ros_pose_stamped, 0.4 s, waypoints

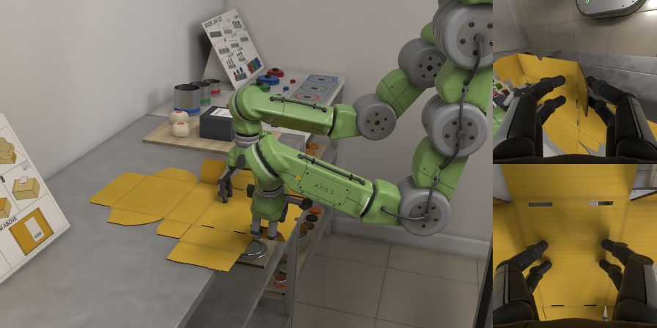R 543 -31 17, 0 0 -100, -100 -1 0, 81, tips 18 -48 147, 18 48 147, -18 48 147, -18 -48 146. L 425 146 55, 9 -53 -85, 5 85 -52, 29, tips 18 23 147, 18 -22 147, -18 -22 147, -18 25 147. Base. Camera 115 1332 720, 28 -88 -39, -95 -31 3
right_pose: {position: {x: 0.5428, y: -0.0307, z: 0.0173}, orientation: {x: 0.710, y: -0.704, z: -0.001, w: 0.000}}
right_gripper: {position: 0.0805}
right_thumb: {thumb_x: 0.0185, thumb_y: -0.0484, thumb_z: 0.1467}
right_index: {index_x: 0.0184, index_y: 0.0481, index_z: 0.1466}
right_middle: {middle_x: -0.0184, middle_y: 0.0484, middle_z: 0.1466}
right_ring: {ring_x: -0.0184, ring_y: -0.0478, ring_z: 0.1463}
left_pose: {position: {x: 0.4253, y: 0.1458, z: 0.0550}, orientation: {x: 0.013, y: 0.960, z: -0.273, w: 0.052}}
left_gripper: {position: 0.0294}
left_thumb: {thumb_x: 0.0184, thumb_y: 0.0230, thumb_z: 0.1467}
left_index: {index_x: 0.0184, index_y: -0.0224, index_z: 0.1466}
left_middle: {middle_x: -0.0184, middle_y: -0.0224, middle_z: 0.1466}
left_ring: {ring_x: -0.0184, ring_y: 0.0248, ring_z: 0.1474}
base: {forward: 0.0000, left: 0.0000, turn_left: 0.000}

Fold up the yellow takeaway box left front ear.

right_pose: {position: {x: 0.5395, y: -0.0319, z: 0.0017}, orientation: {x: 0.708, y: -0.706, z: 0.001, w: 0.000}}
right_gripper: {position: 0.0792}
right_thumb: {thumb_x: 0.0187, thumb_y: -0.0483, thumb_z: 0.1469}
right_index: {index_x: 0.0184, index_y: 0.0472, index_z: 0.1482}
right_middle: {middle_x: -0.0184, middle_y: 0.0445, middle_z: 0.1472}
right_ring: {ring_x: -0.0184, ring_y: -0.0557, ring_z: 0.1474}
left_pose: {position: {x: 0.4271, y: 0.0865, z: 0.0679}, orientation: {x: 0.012, y: 0.973, z: -0.224, w: 0.051}}
left_gripper: {position: 0.0295}
left_thumb: {thumb_x: 0.0184, thumb_y: 0.0228, thumb_z: 0.1467}
left_index: {index_x: 0.0184, index_y: -0.0227, index_z: 0.1467}
left_middle: {middle_x: -0.0184, middle_y: -0.0227, middle_z: 0.1467}
left_ring: {ring_x: -0.0184, ring_y: 0.0217, ring_z: 0.1463}
base: {forward: -0.0001, left: 0.0000, turn_left: 0.000}
